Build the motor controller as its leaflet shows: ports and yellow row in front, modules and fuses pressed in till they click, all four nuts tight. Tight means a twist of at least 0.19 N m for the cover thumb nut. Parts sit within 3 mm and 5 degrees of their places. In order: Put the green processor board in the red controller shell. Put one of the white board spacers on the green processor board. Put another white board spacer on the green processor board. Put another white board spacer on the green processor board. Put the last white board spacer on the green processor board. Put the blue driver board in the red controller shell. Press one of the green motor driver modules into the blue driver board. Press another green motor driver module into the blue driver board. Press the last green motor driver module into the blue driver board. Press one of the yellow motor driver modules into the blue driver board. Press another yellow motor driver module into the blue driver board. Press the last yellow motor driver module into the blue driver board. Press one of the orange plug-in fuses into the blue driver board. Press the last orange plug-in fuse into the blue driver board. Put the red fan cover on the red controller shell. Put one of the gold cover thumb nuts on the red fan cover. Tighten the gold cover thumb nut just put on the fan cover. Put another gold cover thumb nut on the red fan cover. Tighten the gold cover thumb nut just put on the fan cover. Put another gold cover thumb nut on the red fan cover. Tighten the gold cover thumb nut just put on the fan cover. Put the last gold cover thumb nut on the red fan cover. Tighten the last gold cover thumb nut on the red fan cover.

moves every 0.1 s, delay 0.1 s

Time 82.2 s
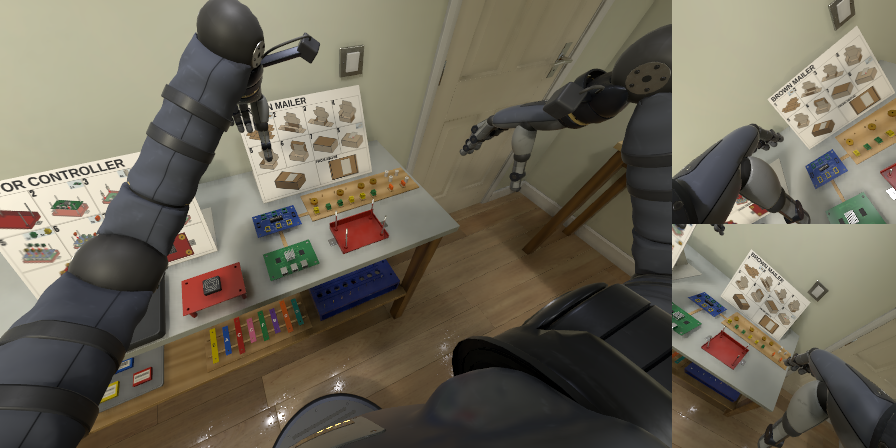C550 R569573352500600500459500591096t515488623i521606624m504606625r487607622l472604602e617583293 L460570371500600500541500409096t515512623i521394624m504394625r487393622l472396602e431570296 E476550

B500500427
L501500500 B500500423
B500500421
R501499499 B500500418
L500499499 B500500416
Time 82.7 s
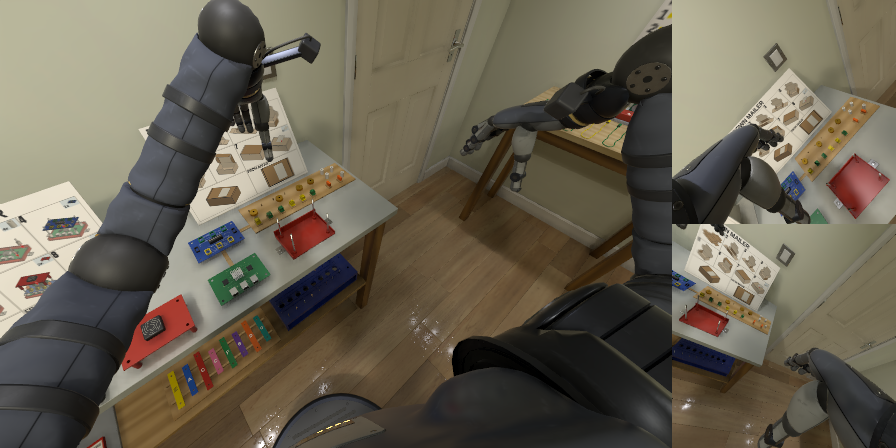C550 R569573352500600500459500591096t515488623i521606624m504606625r487607622l472604602e617584293 L460570371500600500541500409096t515512623i521394624m504394625r487393622l472396602e431570296 E476550

B500500414
B500500414
B500500413
B500500412
B500500412
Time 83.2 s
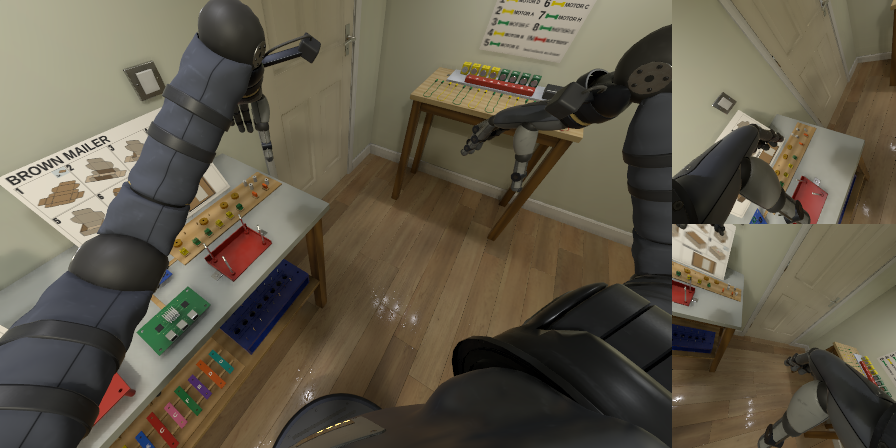C550 R569572352500600500459500591096t515488623i521606624m504606625r487607622l472604602e617584293 L460570371500600500541500409096t515512623i521394624m504394625r487393622l472396602e431570296 E476550

B500500414
B500500415
B500500417
B500500419
B500500422
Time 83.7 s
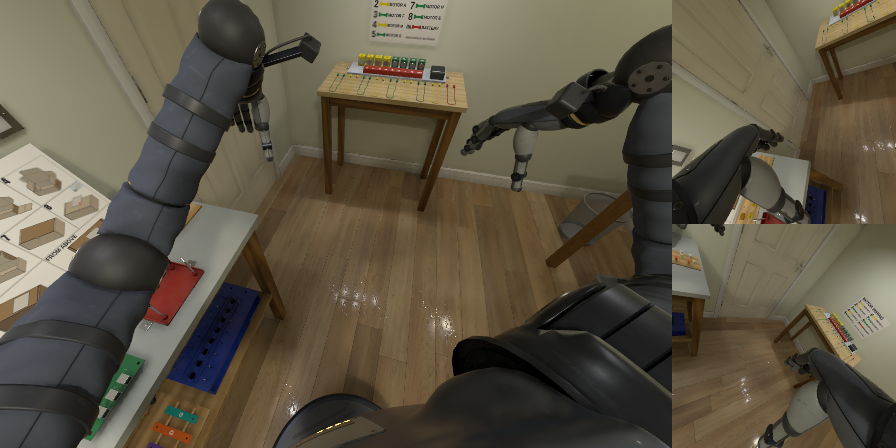C550 R569572352500600500459500591096t515488623i521606624m504606625r487607622l472604602e617584293 L460570371500600500541500409096t515512623i521394624m504394625r487393622l472396602e431570296 E476550

B500500425
B500500428
R499500500 B500500432
B500500437
B500500442
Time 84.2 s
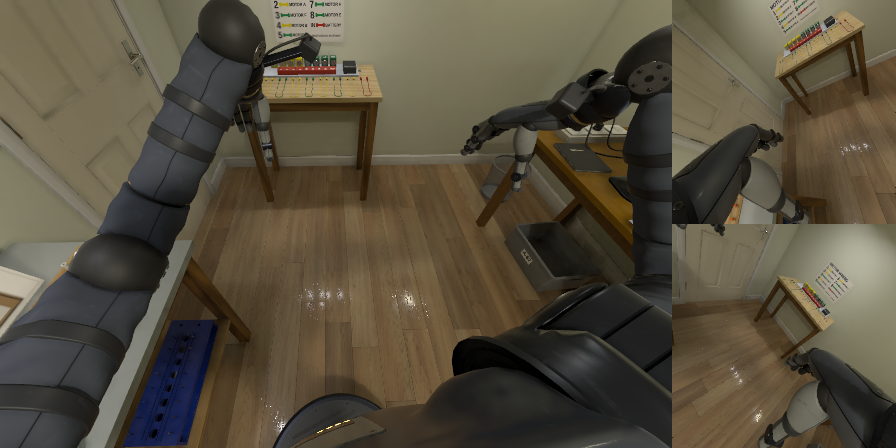C550 R569573352500600500459500591096t515488623i521606624m504606625r487607622l472604602e617584293 L460570371500600500541500409096t515512623i521394624m504394625r487393622l472396602e431570296 E476550

B500500446
B500500451
R499499500 L499500499 B500500457
L498500499 B500500463
B500500469
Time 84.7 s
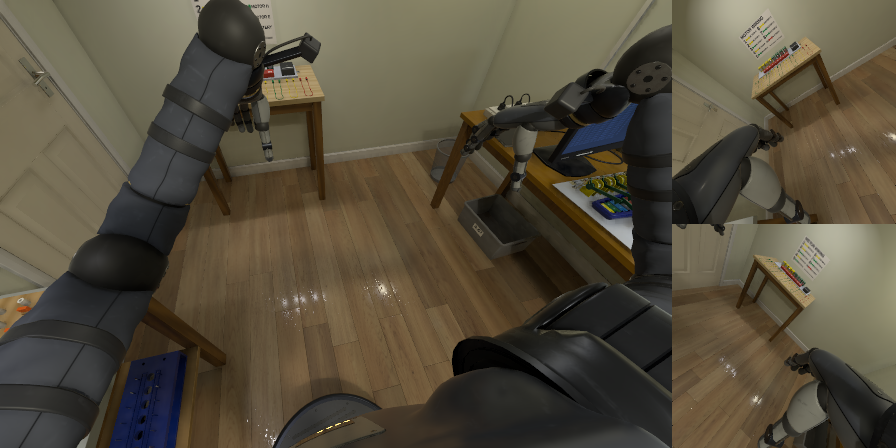C550 R569573352500600500459500591096t515488623i521606624m504606625r487607622l472604602e617584293 L460570371500600500541500409096t515512623i521394624m504394625r487393622l472396602e431570296 E476550

R498500500 B500500475
B500500482
B500500488
L498500500 B500500494
B503500498
